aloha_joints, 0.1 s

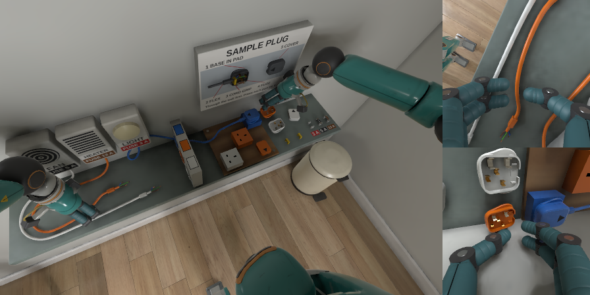R joints 71 63 -62 82 90 -61 -64, 595 -253 71, 31 30 -90, -15 95 26, 14, tips 0 -16 145, 12 15 146, -12 15 146. L joints 105 73 -124 95 -71 53 62, 459 364 20, -2 0 -100, 86 51 -1, 16, tips 0 17 130, 12 -16 131, -12 -16 131. Torso joints 482. Base. Camera 212 94 633, 43 -21 -88, -35 -93 5
[1.833, 1.272, -2.157, 1.662, -1.239, 0.922, 1.077, 0.13, 0.000, 0.017, 0.130, 0.012, -0.016, 0.131, -0.012, -0.016, 0.131, 1.239, 1.101, -1.074, 1.439, 1.569, -1.069, -1.119, 0.11, 0.000, -0.016, 0.145, 0.012, 0.015, 0.146, -0.012, 0.015, 0.146, 0.482, 0.000, 0.000, 0.000]

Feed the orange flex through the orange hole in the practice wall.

[1.801, 1.255, -2.156, 1.650, -1.252, 0.892, 1.074, 0.13, 0.000, 0.017, 0.130, 0.012, -0.016, 0.130, -0.012, -0.016, 0.131, 1.239, 1.102, -1.073, 1.440, 1.569, -1.069, -1.119, 0.11, 0.000, -0.016, 0.146, 0.012, 0.014, 0.146, -0.012, 0.015, 0.146, 0.482, 0.000, 0.000, 0.000]
